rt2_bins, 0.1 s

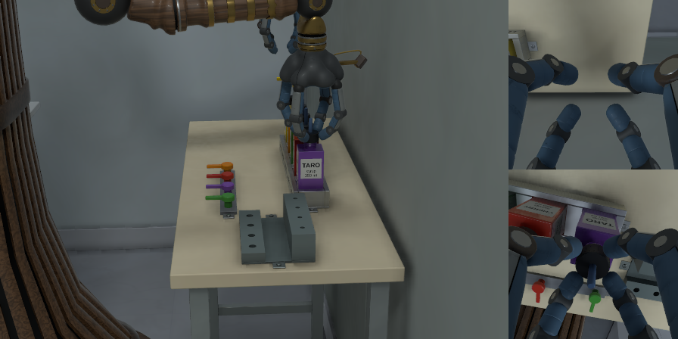R 640 -125 165, 0 5 -100, -55 -83 -5, 39, tips 0 -30 178, 28 0 177, -1 29 178, -30 0 178. L 619 413 247, -1 0 -100, -70 71 0, 50, tips 0 35 178, 35 0 178, 0 -35 178, -35 1 178. Base. Camera 458 -1734 656, 3 94 -34, 100 -4 -1

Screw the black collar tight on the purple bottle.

0 127 128 129 128 126 166 202 128 128 128 129 128 128 128 128 128 128 128 128 128 128 128 128 128 128 190 128 128 128 128 128 128 128 128 128 128 128 128 128 128 128
